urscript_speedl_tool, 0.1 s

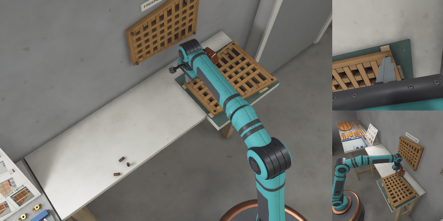R 89 1361 871, 0 100 0, -61 0 79, 0. Camera 1419, -1 89 46, 100 1 0

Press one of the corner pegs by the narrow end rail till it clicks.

speedl(in_tool([0.149, -0.055, -0.092, 0.03, 0.00, 0.00]), a=5)
rq_move(197)
